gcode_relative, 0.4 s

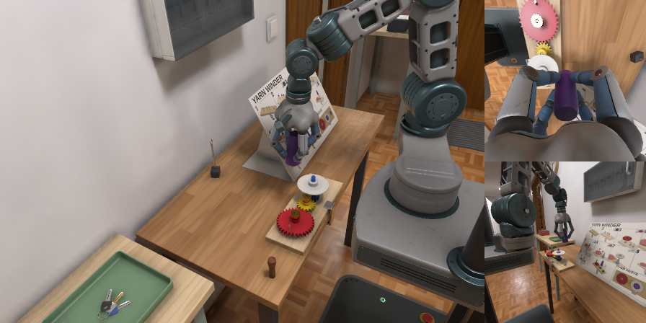R 383 -11 940, 6 -3 -100, 71 -71 6, 33, tips 0 -26 157, 26 0 157, 0 27 157, -26 0 157. Base. Camera 56 713 1500, 45 -66 -60, -85 -52 -7

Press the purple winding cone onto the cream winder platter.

G91 G1 X-48.9 Y-6.5 Z-21.2 A1.3 B2.5 C0.1 S18.4
